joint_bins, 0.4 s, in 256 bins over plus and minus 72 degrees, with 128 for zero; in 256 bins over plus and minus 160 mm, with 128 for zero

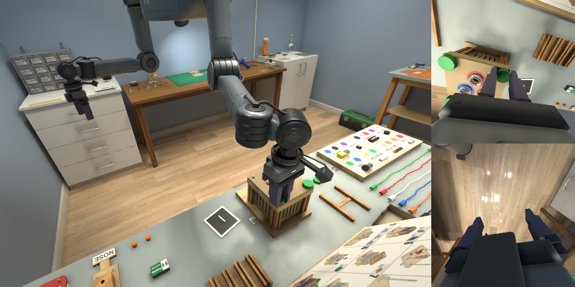R joints -5 -2 12 105 -5 -99 -8, 393 -314 174, 0 0 -100, 0 -100 0, 94. L joints 16 14 51 68 71 -86 131, 280 638 140, 0 0 -100, 96 -28 0, 29. Torso joints 653. Base. Camera 664 773 565, -62 -57 -54, -65 76 -5

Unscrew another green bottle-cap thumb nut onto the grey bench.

128 128 128 128 128 128 128 255 129 128 129 127 131 129 139 120 128 128 128 128
